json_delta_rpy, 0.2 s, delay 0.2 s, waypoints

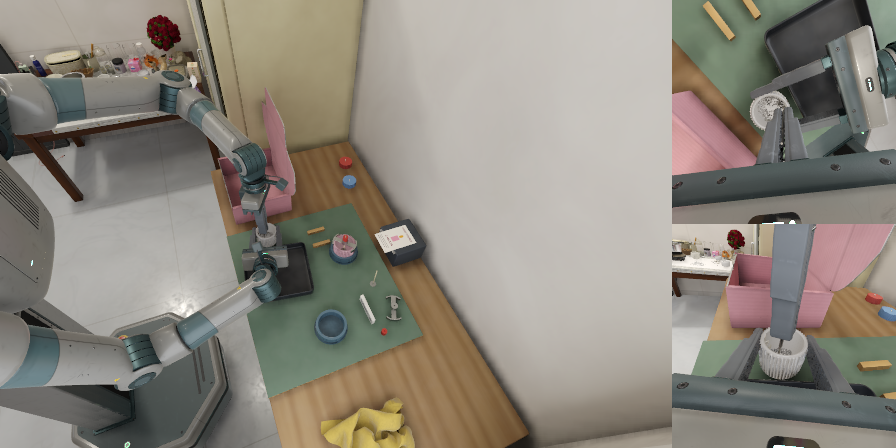R 578 124 53, 23 91 -35, 97 -24 0, 65. L 568 105 98, 0 -14 -99, -47 -87 13, 3. Base. Camera 488 -554 989, 27 54 -80, 92 -38 6

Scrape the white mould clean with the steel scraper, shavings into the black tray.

{"right": {"position": {"x": -2.0, "y": 5.5, "z": -7.1}, "rotation": {"roll": -0.5, "pitch": 0.4, "yaw": 0.3}, "grip": 0.43}, "left": {"position": {"x": -6.3, "y": -0.5, "z": -7.3}, "rotation": {"roll": -0.9, "pitch": 0.6, "yaw": -6.0}, "grip": 0.00}, "base": {"forward": 0.0, "left": -0.1, "turn_left": 0.0}}
